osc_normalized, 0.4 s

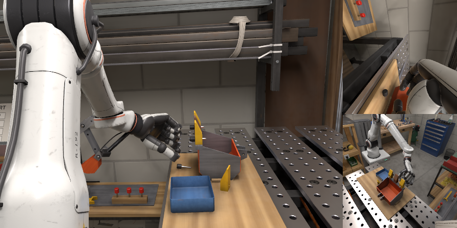R 718 -46 1016, 7 -78 -63, 100 10 -1, 13, tips 25 42 154, 25 92 156, 9 62 105, -14 57 94, -31 56 84. Base. Camera -135 -185 1373, 95 18 -24, 18 -98 -5

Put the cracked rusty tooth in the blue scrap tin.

[-0.005, 0.001, 0.006, 0.000, 0.000, 0.000, 0.74, -0.001, -0.035, 0.041, -0.006, 0.045, 0.054, -0.006, 0.002, 0.051, 0.000, 0.000, 0.000, 0.000, 0.000, 0.000, 0.000, 0.000, 0.000]
